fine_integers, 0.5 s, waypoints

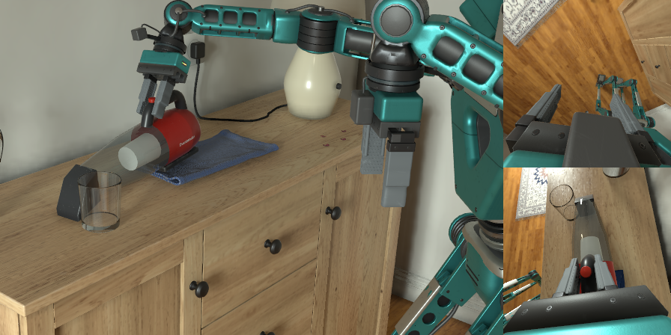R 673 -299 154, 29 49 -82, 78 -62 -10, 29. L 390 413 296, 0 0 -100, 0 -100 0, 94. Camera 687 1356 696, -13 -92 -37, -99 12 4
67295,-29940,15449,-24594,-11458,-6943,2897,39004,41255,29620,-31409,-6,19,9400

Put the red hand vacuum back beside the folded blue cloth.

66105,-33210,15890,-25197,-10844,-7217,27,38925,41282,29637,-31414,-6,2,9400
